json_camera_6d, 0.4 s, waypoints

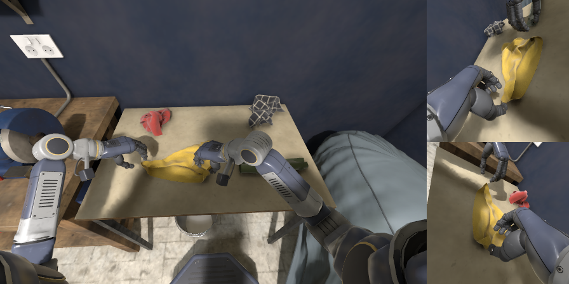R -25 89 601, -11 58 81, -84 -49 23, 31, tips 15 24 124, 21 70 125, 4 71 125, -12 71 122, -28 73 109. L -277 70 620, 13 54 83, -76 60 -27, 35, tips 15 -22 124, 21 -72 125, 4 -72 125, -12 -72 122, -28 -74 109. Base. Head -3 50. Camera 1402, 0 -64 -77
{"right": {"position": [-0.025, 0.089, 0.601], "rotation": [-0.528, 0.651, -0.546, -0.841, -0.488, 0.233], "gripper": 0.031, "thumb": [0.015, 0.024, 0.124], "index": [0.021, 0.070, 0.125], "middle": [0.004, 0.071, 0.125], "ring": [-0.012, 0.071, 0.122], "little": [-0.028, 0.073, 0.109]}, "left": {"position": [-0.277, 0.070, 0.620], "rotation": [0.641, 0.591, -0.489, -0.756, 0.597, -0.270], "gripper": 0.035, "thumb": [0.015, -0.022, 0.124], "index": [0.021, -0.072, 0.125], "middle": [0.004, -0.072, 0.125], "ring": [-0.012, -0.072, 0.122], "little": [-0.028, -0.074, 0.109]}, "base": [0.000, 0.000, 0.000], "head": [-0.054, 0.871]}

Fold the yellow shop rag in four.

{"right": {"position": [-0.029, 0.091, 0.601], "rotation": [-0.517, 0.655, -0.551, -0.848, -0.481, 0.223], "gripper": 0.032, "thumb": [0.015, 0.024, 0.124], "index": [0.021, 0.070, 0.125], "middle": [0.004, 0.070, 0.125], "ring": [-0.012, 0.071, 0.122], "little": [-0.028, 0.073, 0.109]}, "left": {"position": [-0.277, 0.070, 0.621], "rotation": [0.633, 0.598, -0.491, -0.762, 0.591, -0.263], "gripper": 0.035, "thumb": [0.015, -0.022, 0.124], "index": [0.021, -0.072, 0.125], "middle": [0.004, -0.072, 0.125], "ring": [-0.013, -0.072, 0.122], "little": [-0.027, -0.075, 0.109]}, "base": [-0.001, 0.000, 0.000], "head": [-0.065, 0.870]}
